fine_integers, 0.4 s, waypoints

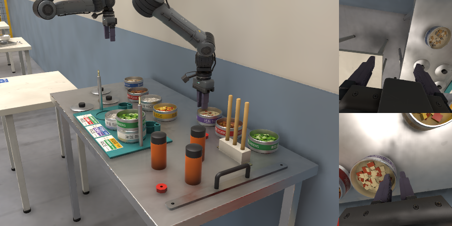R 422 -469 63, 0 0 -100, -6 100 0, 22. L 257 296 259, 0 0 -100, 0 -100 0, 94. Base. Camera -343 -1613 583, 43 82 -38, 89 -46 0
42248,-46889,6338,-988,31371,3,2195,25702,29593,25895,-31413,2,-1,9400,0,0,0

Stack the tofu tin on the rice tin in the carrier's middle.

42248,-46888,5251,-987,31348,-31,0,25710,29590,25901,-31416,11,-2,9400,-4,-7,1
